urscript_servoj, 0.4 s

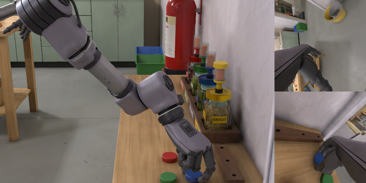R joints -38 50 76 5 -42 109, 171 -715 16, 0 0 -100, 14 -99 0, 33, tips 15 24 124, 23 71 125, 5 72 125, -11 40 63, -27 38 56. L joints -16 15 124 -20 -101 -1, 274 437 180, -48 48 -73, -87 -29 39, 96, tips 15 12 123, 26 -105 124, 5 -106 125, -16 -106 122, -40 -102 103. Torso joints 738. Base. Camera -479 -1228 507, 63 70 -33, 74 -67 0
servoj([-0.6668, 0.8788, 1.3196, 0.0946, -0.7278, 1.8974]) # right
rq_move(168) # right
set_thumb([0.015, 0.024, 0.124]) # right
set_index([0.023, 0.071, 0.125]) # right
set_middle([0.005, 0.072, 0.125]) # right
set_ring([-0.011, 0.040, 0.063]) # right
set_little([-0.027, 0.038, 0.056]) # right
servoj([-0.2768, 0.2652, 2.1721, -0.3515, -1.7681, -0.0186]) # left
rq_move(0) # left
set_thumb([0.015, 0.012, 0.123]) # left
set_index([0.026, -0.105, 0.124]) # left
set_middle([0.005, -0.106, 0.125]) # left
set_ring([-0.016, -0.106, 0.122]) # left
set_little([-0.040, -0.102, 0.103]) # left
set_torso([0.738])
set_base([0.000, 0.000, 0.0000])

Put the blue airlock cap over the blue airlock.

servoj([-0.8066, 1.0599, 1.6183, 0.1896, -0.9616, 2.1006]) # right
rq_move(207) # right
set_thumb([0.016, 0.040, 0.120]) # right
set_index([0.022, 0.061, 0.123]) # right
set_middle([0.005, 0.061, 0.122]) # right
set_ring([-0.011, 0.040, 0.058]) # right
set_little([-0.027, 0.038, 0.053]) # right
set_base([0.000, 0.000, -0.0001])
